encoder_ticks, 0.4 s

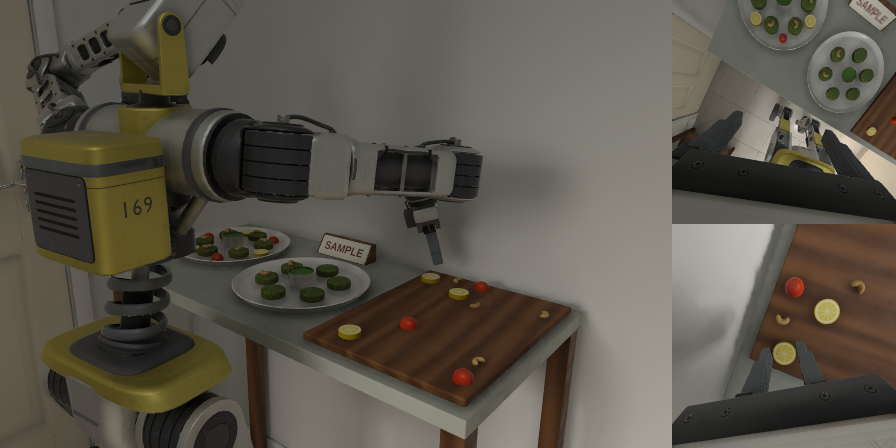R joints 81 27 -89 70 -112 89 -74, 570 -212 73, 12 -24 -96, -89 -46 0, 34. L joints 125 64 -70 140 -47 108 -83, 218 218 332, 14 3 -99, 20 -98 0, 110. Torso joints 454. Base. Camera -491 -678 462, 79 54 -27, 56 -83 0
2967,2360,1039,2842,775,3057,1207,34,3472,2776,1256,3646,1518,3281,1103,110,454,0,0,2048

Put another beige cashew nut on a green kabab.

2956,2383,1024,2795,752,3012,1147,34,3472,2776,1256,3646,1518,3281,1102,110,454,0,0,2048
